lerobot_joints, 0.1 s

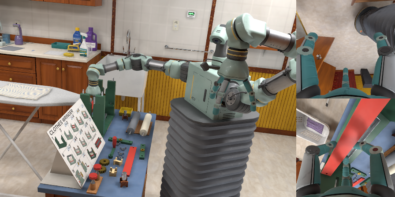R joints 87 64 -105 59 -108 87 -3, 495 -595 124, 1 -3 -100, -89 46 -2, 46, tips 0 -34 147, 25 16 146, -25 16 146. L joints 14 130 13 108 -87 125 -112, 271 408 528, 0 0 -100, 0 -100 0, 142, tips 0 82 147, 71 -41 147, -71 -41 147. Torso joints 427. Base. Camera 848 1089 840, -38 -86 -35, -93 37 9
{"right_j1.pos": 87.1, "right_j2.pos": 64.0, "right_j3.pos": -105.5, "right_j4.pos": 59.2, "right_j5.pos": -108.4, "right_j6.pos": 86.7, "right_j7.pos": -3.3, "right_grip.pos": 32, "right_thumb_x.pos": 0.0, "right_thumb_y.pos": -33.7, "right_thumb_z.pos": 147.2, "right_index_x.pos": 24.8, "right_index_y.pos": 15.5, "right_index_z.pos": 146.0, "right_middle_x.pos": -25.4, "right_middle_y.pos": 15.6, "right_middle_z.pos": 145.9, "left_j1.pos": 14.1, "left_j2.pos": 130.1, "left_j3.pos": 12.6, "left_j4.pos": 108.2, "left_j5.pos": -87.1, "left_j6.pos": 125.3, "left_j7.pos": -111.8, "left_grip.pos": 100, "left_thumb_x.pos": 0.0, "left_thumb_y.pos": 82.0, "left_thumb_z.pos": 146.6, "left_index_x.pos": 71.1, "left_index_y.pos": -41.0, "left_index_z.pos": 146.5, "left_middle_x.pos": -71.1, "left_middle_y.pos": -41.0, "left_middle_z.pos": 146.5, "t1.pos": 427.5, "forward.pos": 0.0, "left.pos": 0.0, "turn_left.pos": 0.0}

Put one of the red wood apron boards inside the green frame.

{"right_j1.pos": 85.3, "right_j2.pos": 63.5, "right_j3.pos": -105.0, "right_j4.pos": 58.4, "right_j5.pos": -107.6, "right_j6.pos": 85.0, "right_j7.pos": -3.0, "right_grip.pos": 22, "right_thumb_x.pos": 0.0, "right_thumb_y.pos": -22.6, "right_thumb_z.pos": 144.2, "right_index_x.pos": 23.6, "right_index_y.pos": 8.5, "right_index_z.pos": 144.8, "right_middle_x.pos": -24.1, "right_middle_y.pos": 8.7, "right_middle_z.pos": 144.7, "left_j1.pos": 14.1, "left_j2.pos": 130.1, "left_j3.pos": 12.6, "left_j4.pos": 108.2, "left_j5.pos": -87.1, "left_j6.pos": 125.3, "left_j7.pos": -111.8, "left_grip.pos": 100, "left_thumb_x.pos": 0.0, "left_thumb_y.pos": 82.0, "left_thumb_z.pos": 146.6, "left_index_x.pos": 71.1, "left_index_y.pos": -41.0, "left_index_z.pos": 146.5, "left_middle_x.pos": -71.1, "left_middle_y.pos": -41.0, "left_middle_z.pos": 146.5, "t1.pos": 427.5, "forward.pos": 0.0, "left.pos": 0.0, "turn_left.pos": 0.0}
